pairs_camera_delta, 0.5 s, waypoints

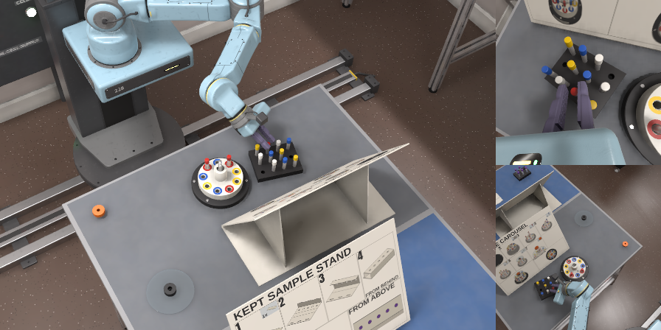R 50 -58 1722, 66 69 31, -50 70 -51, 16. Camera 1445, 3 -57 -82

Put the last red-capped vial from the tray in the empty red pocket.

position x=+0 y=+0 z=+2 rotation rx=+0.0 ry=+0.0 rz=+0.0 grip=-16
